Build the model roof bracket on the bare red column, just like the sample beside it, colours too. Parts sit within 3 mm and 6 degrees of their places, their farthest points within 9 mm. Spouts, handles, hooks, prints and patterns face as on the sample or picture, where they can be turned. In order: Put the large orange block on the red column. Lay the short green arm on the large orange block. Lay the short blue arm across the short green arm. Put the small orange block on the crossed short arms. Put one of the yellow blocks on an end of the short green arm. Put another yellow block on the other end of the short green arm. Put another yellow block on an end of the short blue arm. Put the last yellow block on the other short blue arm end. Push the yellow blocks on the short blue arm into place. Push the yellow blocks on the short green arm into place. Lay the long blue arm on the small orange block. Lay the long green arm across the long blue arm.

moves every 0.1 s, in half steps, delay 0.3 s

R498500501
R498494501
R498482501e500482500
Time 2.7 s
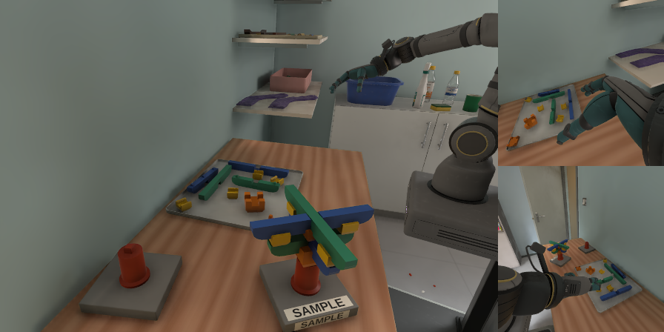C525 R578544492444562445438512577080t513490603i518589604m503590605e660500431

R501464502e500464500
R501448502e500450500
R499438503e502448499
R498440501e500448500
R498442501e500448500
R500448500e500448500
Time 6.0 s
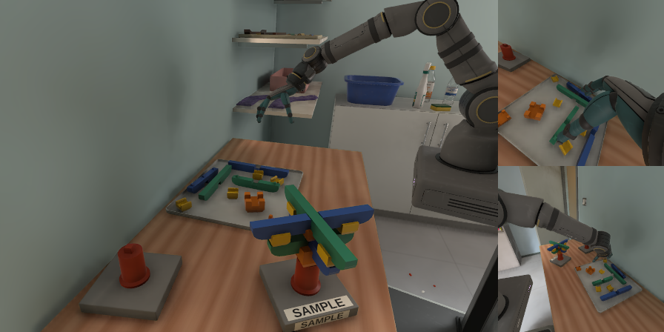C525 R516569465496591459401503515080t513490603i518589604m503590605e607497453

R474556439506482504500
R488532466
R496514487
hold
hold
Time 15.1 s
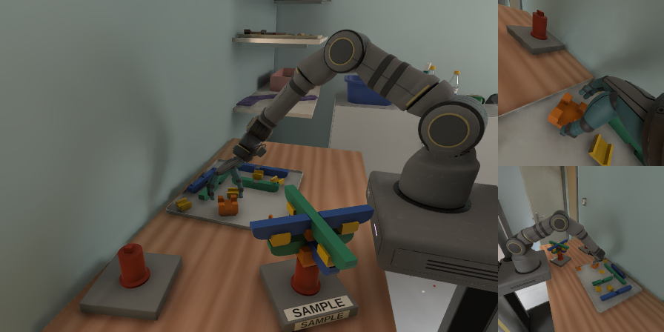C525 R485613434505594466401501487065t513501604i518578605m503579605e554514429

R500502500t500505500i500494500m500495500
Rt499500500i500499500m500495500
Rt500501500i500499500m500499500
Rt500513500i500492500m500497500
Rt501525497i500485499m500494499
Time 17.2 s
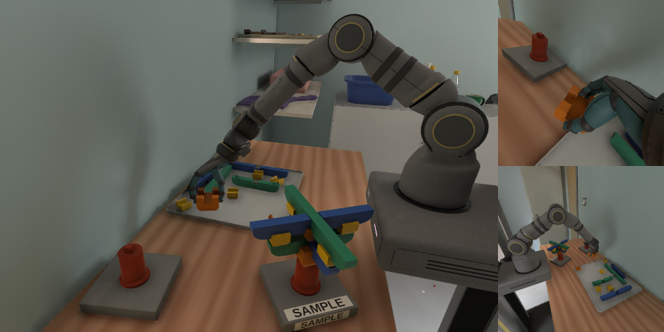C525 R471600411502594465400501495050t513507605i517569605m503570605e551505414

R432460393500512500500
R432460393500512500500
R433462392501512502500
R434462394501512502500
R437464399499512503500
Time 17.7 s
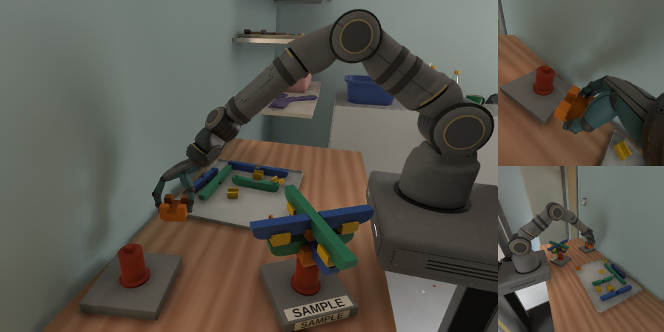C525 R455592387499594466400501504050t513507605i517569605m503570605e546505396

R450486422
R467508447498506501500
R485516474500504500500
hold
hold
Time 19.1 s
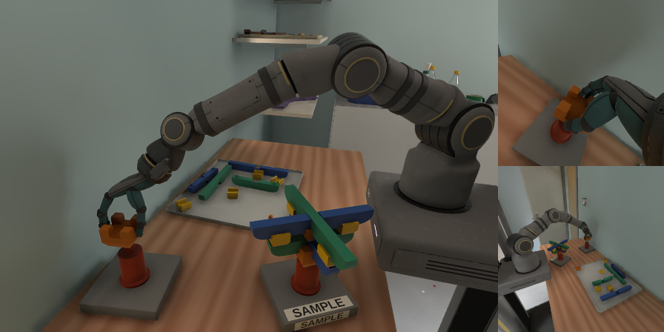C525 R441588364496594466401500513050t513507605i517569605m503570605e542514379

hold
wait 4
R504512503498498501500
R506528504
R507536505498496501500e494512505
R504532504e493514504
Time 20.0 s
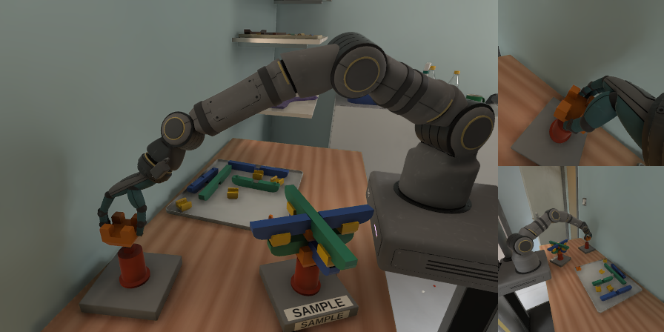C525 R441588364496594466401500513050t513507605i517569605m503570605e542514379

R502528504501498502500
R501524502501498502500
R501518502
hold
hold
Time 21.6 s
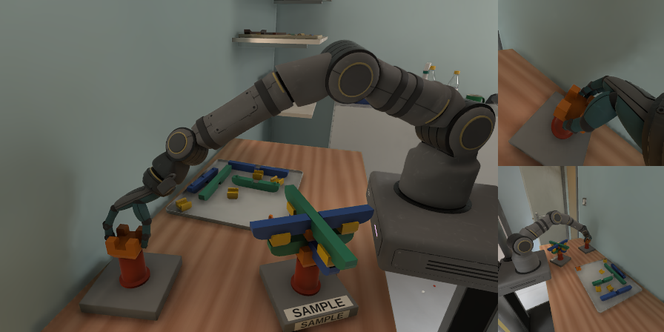C525 R442595365495594466401499511051t514506605i518570605m504571605e540517381

R500498500502500499500t500498500i500502500m500503500
Rt499492500i500508500m500508500
R500492500t499494500i500507500m500507500
R501464502
R504432507500502500500t500503500i500497500m500496500
R516418528498512501500t500509500i500491500m500490500
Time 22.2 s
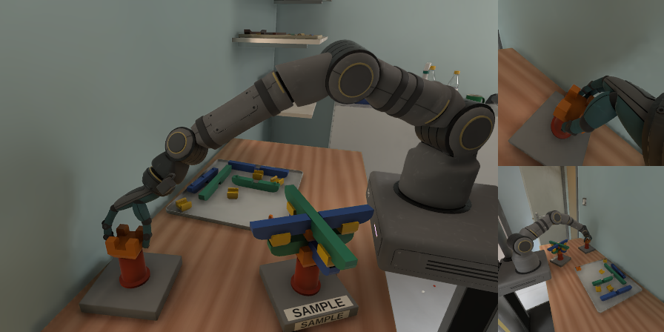C525 R442595365496594467401499510064t513500605i518577606m503577605e540517380

R531430549496524502500t500511500i500488500m500488500
R544460572492536502500t500511500i500489500m500488500
R553490585492540502500t500511500m500495500
R558512594492544502500t500504500i500495500m500495500
R558520594492544502500t500503500i500496500m500497500
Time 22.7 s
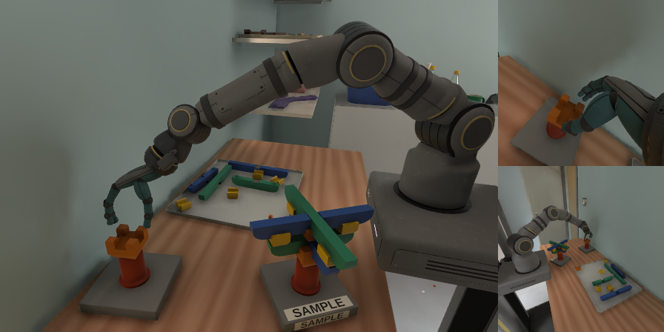C525 R445582370492594466402499519049t513507605i518569605m503569605e547505380

R559522593492546502500t500499500i500499500m500499500
R559524593493546504500t500508499i500494499m500497499
R559524593493546504500t499502500i500499500m500499500
R559524593493544504500t500506499i500496499m500497499
R559522592494544505500t500499500i500502500m500500501
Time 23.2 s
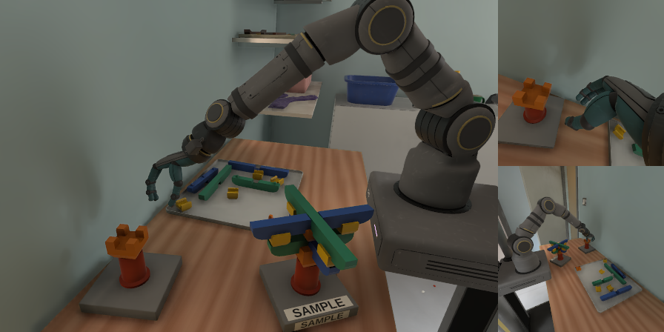C525 R456585390479591465414499550036t513514605i518563606m504563605e554496390

R559522592494544505500t500499500
R558522590495544507500m500501500
R558524590495546507500
R556524591495546507500
R556524591495546507500e513502536
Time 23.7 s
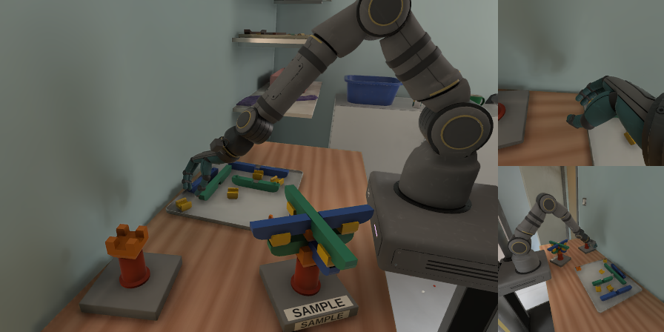C525 R469590410464588470436499577031t513517604i518561605m504562606e559493405

R558524590495544507500
R558524590497546508500
R558522590497546508500
R557522588499546507500
R556524591499546507500
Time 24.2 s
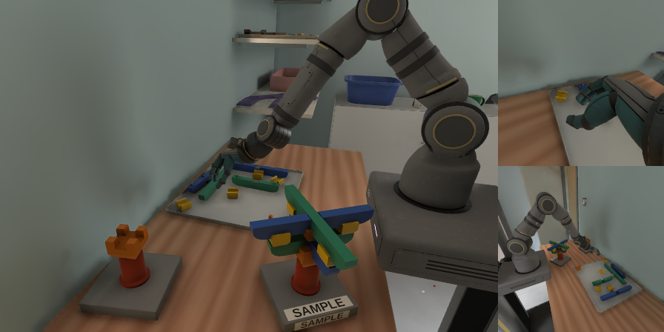C525 R481595430450585481466500594032t513517604i518562605m504562605e562494413

R556524591500546509500
R555524589500546509500
R557524588500544509500
R554522587502544508500
R552522583502542508500
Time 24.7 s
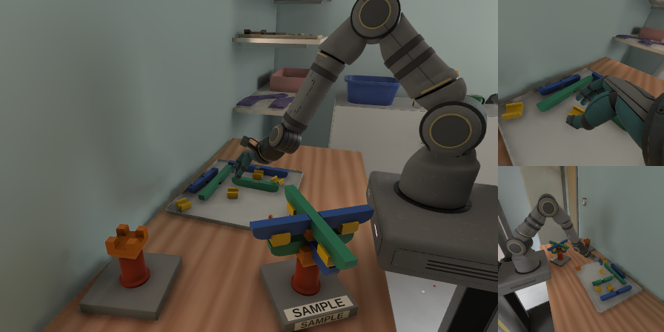C525 R493600450441581500500500600032t513517604i518562605m504562605e562496418

R543518570501538506500
R533514553502528504500
R520508532501518502500
hold
hold
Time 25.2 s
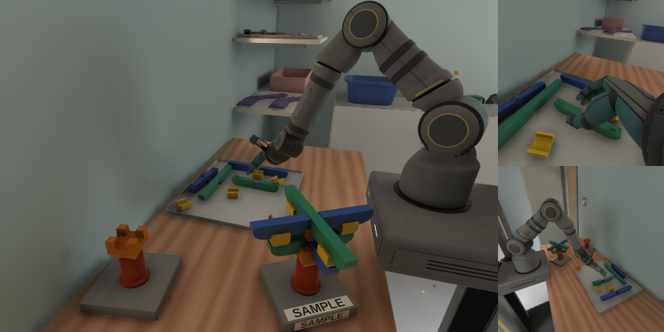C525 R504604468439577519531501595032t513517604i518562605m504562605e561501423

hold
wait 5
R497500499
hold
hold
R500500500
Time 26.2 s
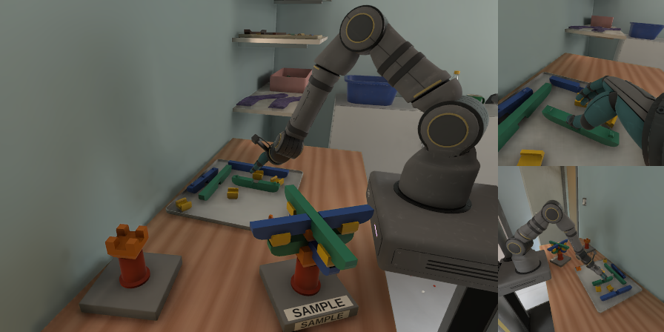C525 R506605471440577523536501593032t513517604i518562605m504562605e561501424

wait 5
R481518507
R465538515e477544520
R455552518
R461552517t500503500i500498500m500498500
R474546511t500505500i500496500m500496500
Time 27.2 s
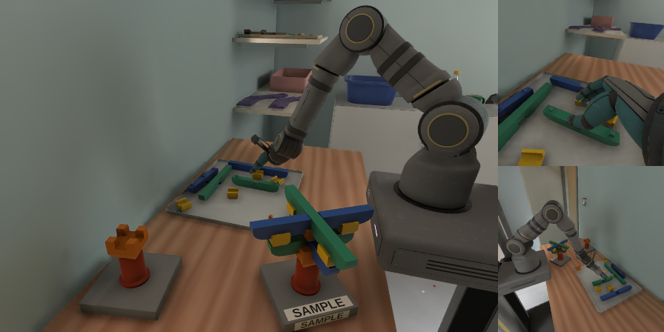C525 R504607471440577523536501593032t513517604i518562605m504562605e559505425

R486538507m500496500
R493524504t500504500i500496500m500496500
Rt500504500i500496500m500496500
Rt500504500i500496500m500496500
R500500500t500504500i500496500m500496500
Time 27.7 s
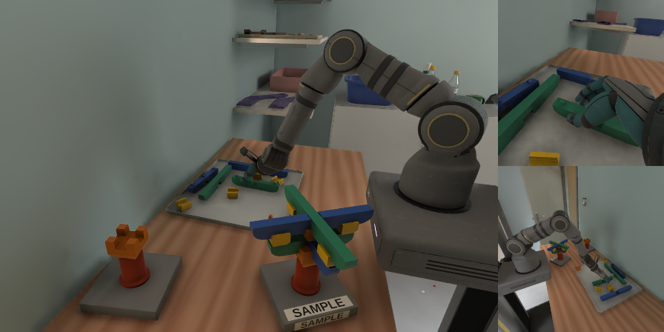C525 R498617474440577523536501593024t513521604i518558605m504558605e554514428

Rt500504500i500496500m500495500
Rt500501500i499500500m499500500
Rt500506498i500497499m500499499
Rt501511496i500494498m500498498
Rt501514495i500492497m501496498
Rt501512496
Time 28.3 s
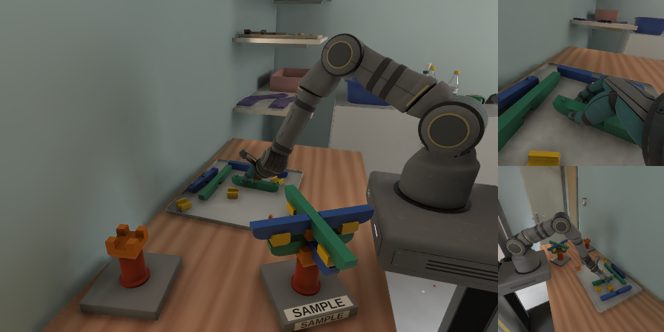C525 R497618474440577523536500593017t513524605i517554605m503554606e554515428

Ri499492498m500495499
R500494500
R500468500501500502500
R498438496502500504500
R490422485506498513500
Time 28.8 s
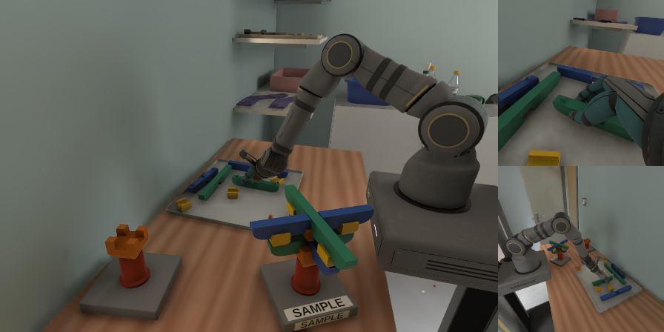C525 R497618474440577523536501593015t513526604i518554605m504554605e554515428

R481422471510498524500
R472436460512496534500
R466448454512496539500
R460456446513494540500
R451458437513492540500
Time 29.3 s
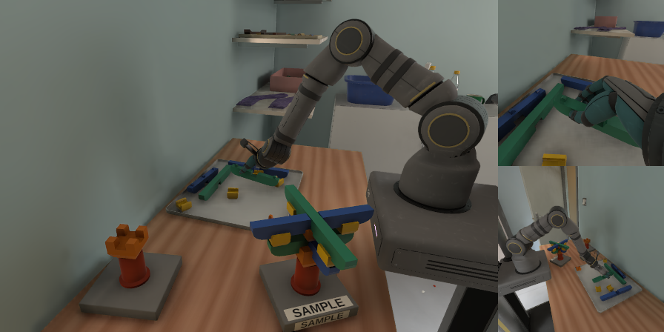C525 R495605471433570525535500594015t513526604i517554605m503554605e557506424

R441458426511492537500
R434460416511490530500
R429460410505490520500e478506473
R428458408502490508500
R426456409498490496500
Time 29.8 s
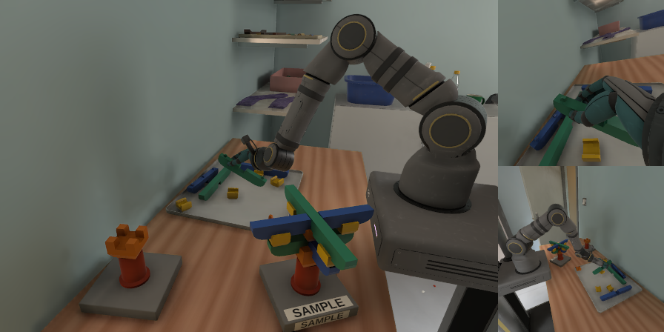C525 R484594458415545527530501595015t513526604i517554605m503554605e554507420

R426454409498490487500
R424454408497488479500t500511497
R424454408494488474500
R425454412492488470500
R432456416494490470500
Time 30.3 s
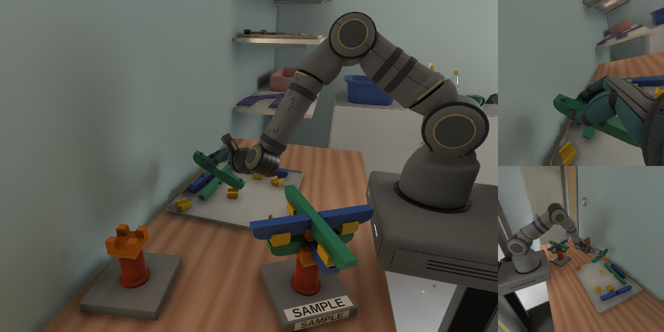C525 R468585438412544521523500597015t513526604i517554605m503554605e551505412

R442462428496492473500
R456472446496492478500
R474482470
hold
hold
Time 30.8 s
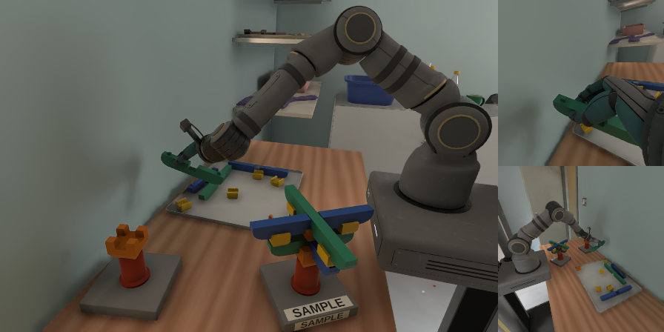C525 R453576419422562513516500599015t512526604i517553605m503554605e548505406

hold
R501500502
hold
hold
hold
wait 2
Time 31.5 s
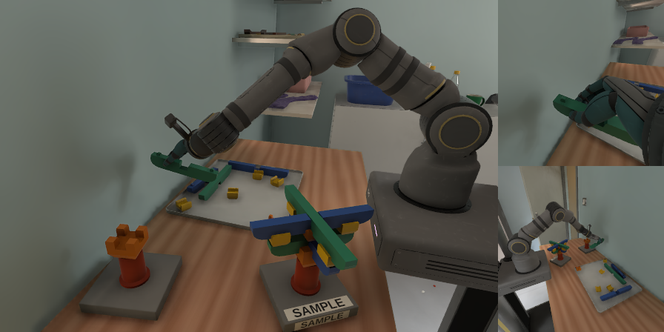C525 R451575416425565510514501599015t512526604i517553605m503554605e548505405

B500504500
B500515500
R500498500 B500530500
B499544500
B499554500
B499559500
R500500500 B500558500
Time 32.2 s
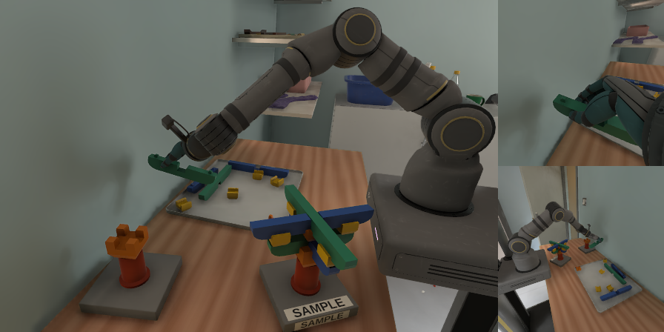C525 R449575409425565510514501599015t512526604i517553605m503554605e545505395

B500552500
B500541500
B499527500
hold
hold
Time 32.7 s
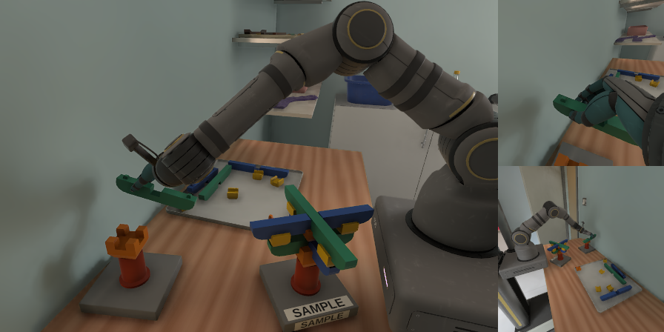C525 R441575381425565510514500599015t512526604i517553605m503554605e538505368

Rm500495497
hold
hold
hold
hold
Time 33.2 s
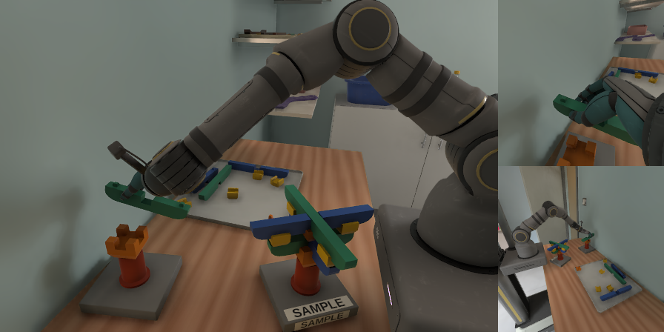C525 R441575377425565510514501599015t512526604i517553605m503554605e537505365

R488504486499498494500
R476510469498496487500
R462516454497496479500
R460518451497496479500
R463516456497496481500
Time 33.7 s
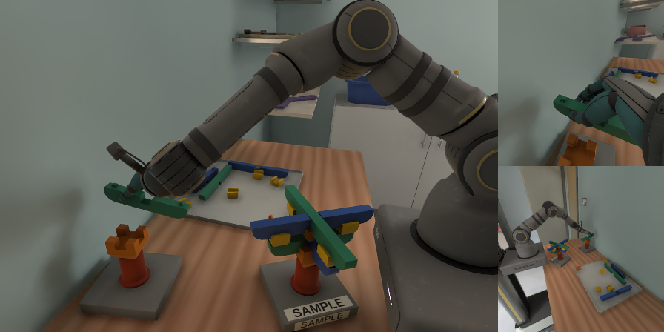C525 R440575376426566510514501599015t512525604i517553605m503554605e536507365

R472512467499496485500
R484508481
hold
R499500498
hold
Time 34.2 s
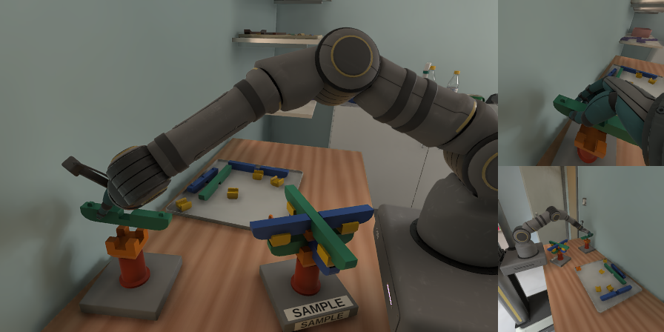C525 R432579366435576507511501599015t512525604i517553605m503554605e530516360

hold
R501498502
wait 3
R501514502499498498500
R502528504500498496500
R500536504
R500532504
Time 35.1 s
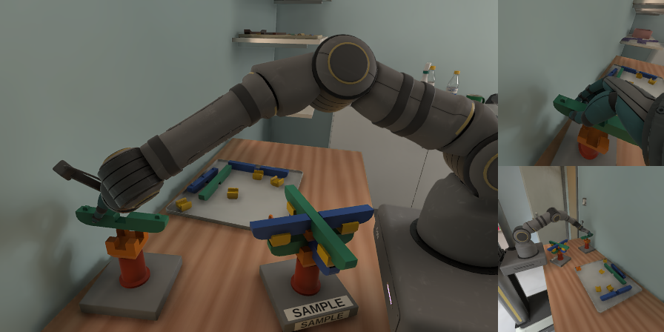C525 R432580365436576507511500599015t512525604i517553605m503554605e530516360

R501528502
R501526502
hold
R501508502
hold
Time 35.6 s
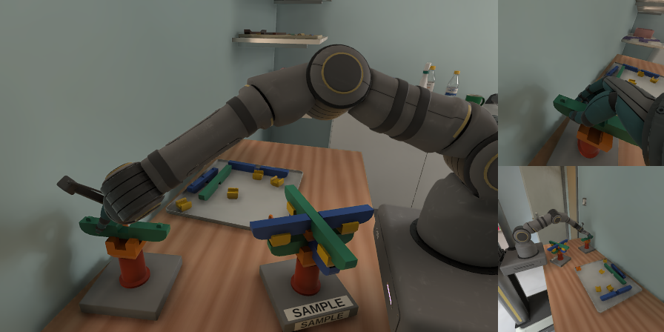C525 R432587366437578506510500600015t512525604i517553605m503554604e528520359

hold
hold
hold
hold
Rt500506499i500496499m500498500
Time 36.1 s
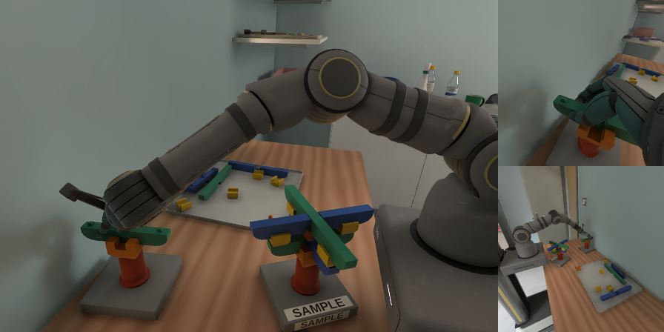C525 R432589366437578506510500600015t512525604i517553605m503553604e528520359

R500500500499500498500t499500500i500499500m500499500
Rt500499500i500501500m500501500
Rt500499500i500502500m500502500
Rt500499500i500503500m500503500
R501498502t500498500i500503500m500503500
R501498502499500498500t500494500i500506500m500508500
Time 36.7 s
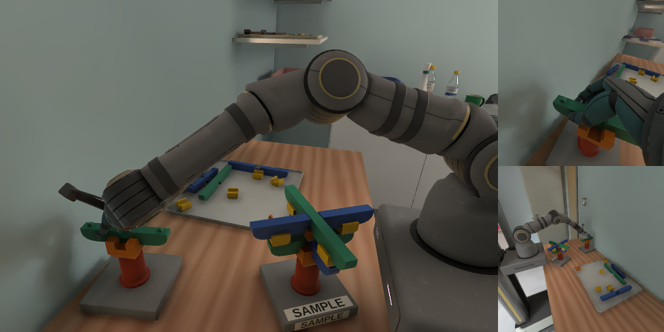C525 R432589366438578506510500600019t512523604i517555605m503555605e528521359

R501492502m500509500
R501466502
R501438506501496502500m500501500
R507434523500486504500t501499500
R512450543500474509500m500498500
R517478556499464507500
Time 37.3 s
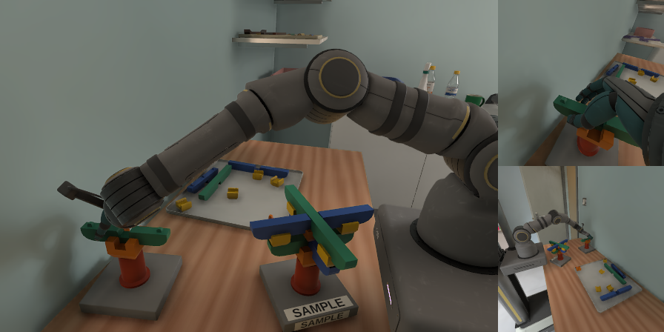C525 R432586366439579506510500600032t512518604i517561605m503564605e529518360

R519500562500460504500
R520514564499458498500
R520518564501458493500i501501500
R519520562503458487500
R518520560505460487500
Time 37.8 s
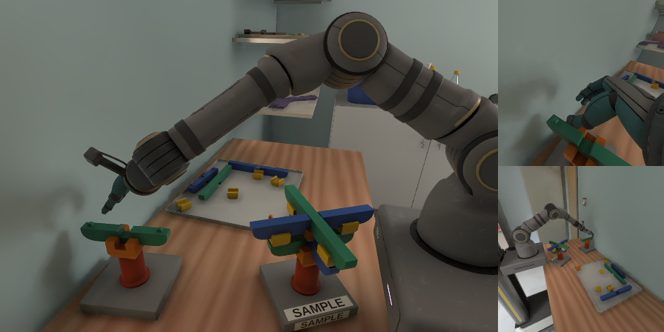C525 R434579375436576492488500599032t513517604i517561605m503562605e538507370

R516524559507460483500
R515524557508462480500
R513524554510464479500
R511524550512464479500
R510524548514466480500
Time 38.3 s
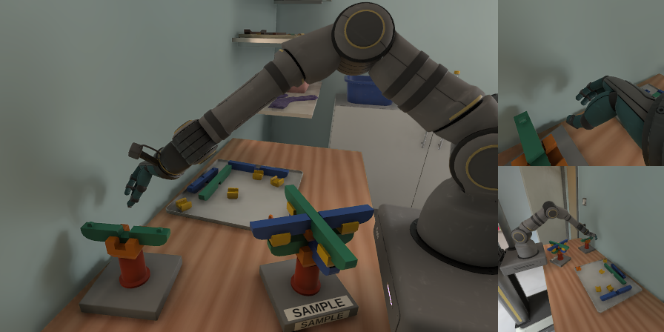C525 R439584387449582476458500591032t513517604i518562605m503562605e543506379

R510524548516466479500
R511524546519466480500
R511524546521466479500
R512526543522468480500
R511524539522470480500
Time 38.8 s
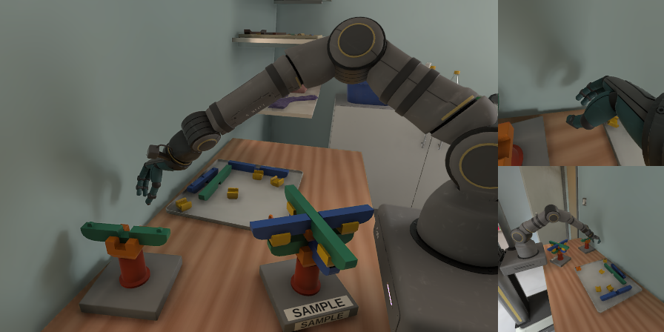C525 R442589398469592474436500577032t513517604i518562605m503562605e545512389

R510520533517474485500
R506514526514480488500
R503508516
R501504506
hold
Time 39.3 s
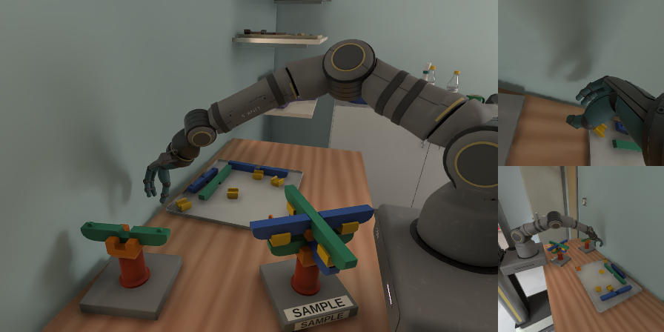C525 R445595407488598483420500561032t513517604i518562605m503562605e545520394

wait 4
R500498500
R499496498
hold
hold
hold
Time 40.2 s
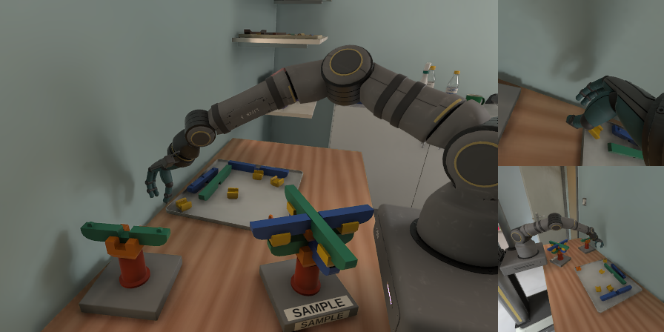C525 R445596409490598485418500558032t513517604i518562605m503562605e545521394

hold
B500497500
B500488500
R501500502 B501475500
B502461499
B502450499
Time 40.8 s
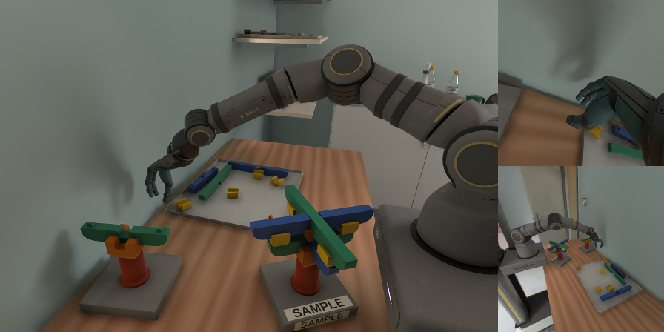C525 R445595409490598485418500558032t513517604i518562605m503562605e546521396

B502442499
B502438499
B502435499
B502435499
B502439500
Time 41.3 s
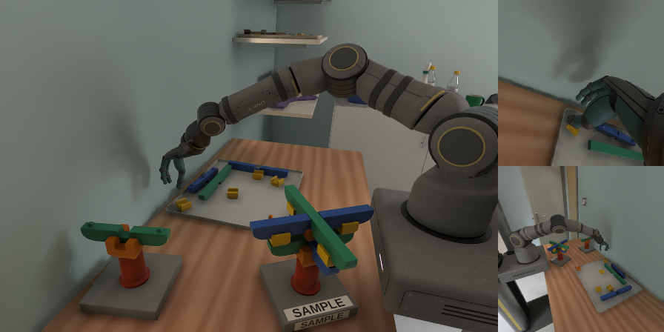C525 R451595432490598485419500558032t513517604i518562605m503562605e552521421

B502446500
B502455499
B501466499
B501480500
hold
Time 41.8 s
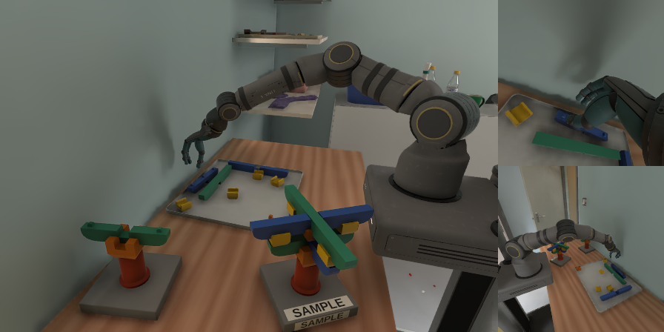C525 R459596463490598485419500558032t513517604i518562605m503562605e559521451

hold
hold
hold
hold
hold
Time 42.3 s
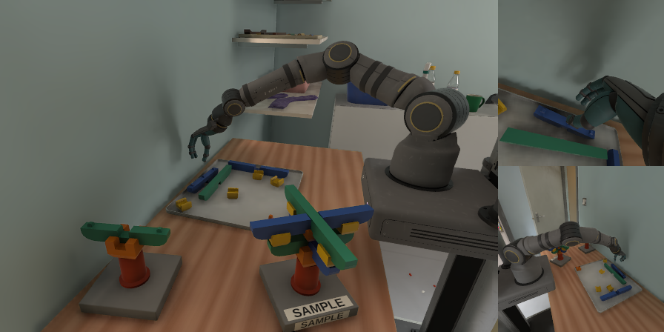C525 R460596470490598485419500558032t513517604i518562605m503562605e560521455

R501502502508498494500
R500504504517496489500
R500508504525492483500
R501510506529490481500
R502512508531488480500
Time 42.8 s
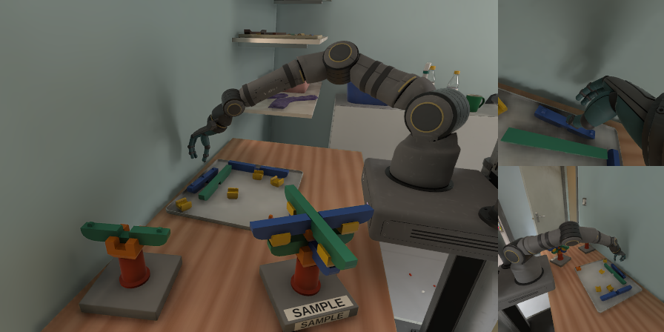C525 R460596470492599488418500558032t513517604i518562605m503562605e559521454

R503514510530486483500
R505514515514484493500
R508512521495482503500
R508508521484484508500
R506506517484488508500
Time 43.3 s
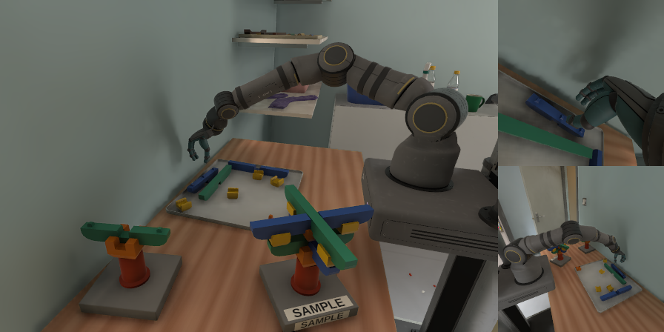C525 R461598473505600509414500551032t513517604i518562605m503562605e555522450

R503504510
R502500504496496504500
R501498502
R500498500498500501500
R500500500
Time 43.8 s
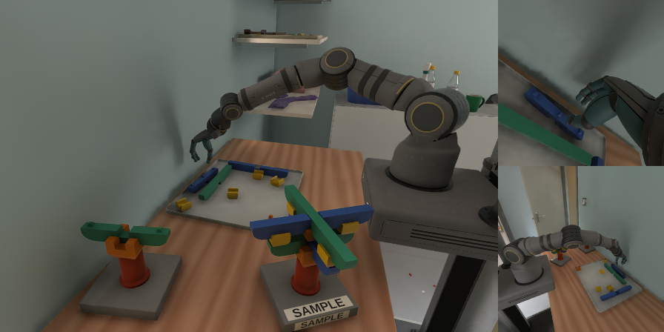C525 R462600476500600501409500542032t513517604i518562605m503562605e559525456

R500500500
hold
hold
R500528500
R499556498
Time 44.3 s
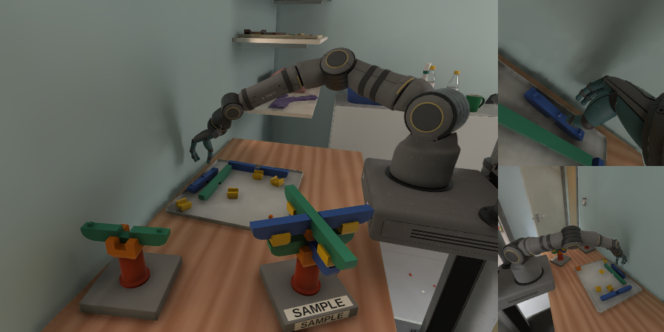C525 R462600476500600500409500542032t513517604i518562605m503562605e559525456

R499574498
R499568498t500503500i500497500m500498501
R500556500t500505500i500495500m500496501
R500544500i500495500m500495500
R500528500t500504500i500495500m500494500
Rt500504500i500495500m500494500
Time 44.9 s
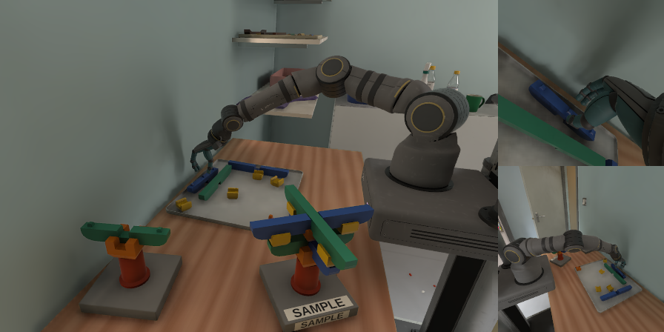C525 R462612475500600500409500542030t513518604i518561605m503562605e557532456

R500502500t500504500i500495500m500495500
Rt500504500i500495500m500494500
Rt499500500i500499500m500499500
Rt500506498i499496499m501498499
Rt501513496i499493497m501497498
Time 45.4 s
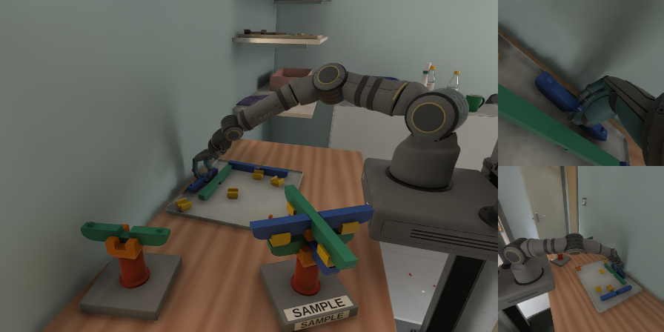C525 R462617475500600500409500542017t513524605i518554606m503554606e556534455

Rt502517494i499490496m500495497
hold
Rt501516495i500489497m500494498
hold
R500494500
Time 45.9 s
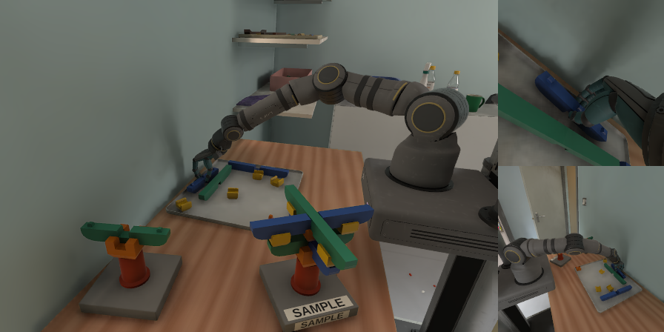C525 R462617475500600500409500542015t513525604i517553605m503553605e556534455

R502464499
R503430496
R505398484500494500500
R510382471500486500500
R512376456502478499500
